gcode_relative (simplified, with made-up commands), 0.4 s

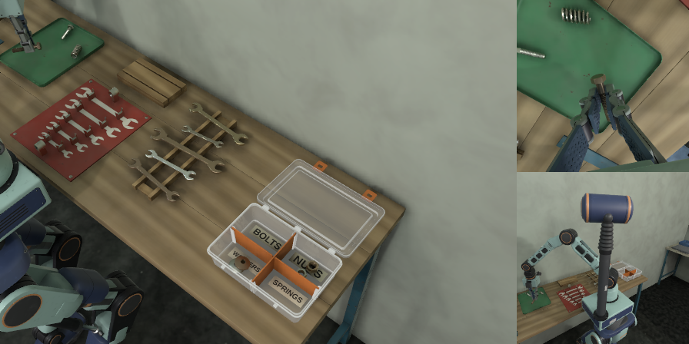R 398 406 871, 1 0 -100, -62 -78 -1, 10. Base. Camera -140 -866 1851, 48 40 -79, 64 -77 0

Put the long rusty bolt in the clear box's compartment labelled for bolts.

G91 G1 X-1.3 Y-85.7 Z38.4 A0.0 B0.2 C-5.5 S0.0
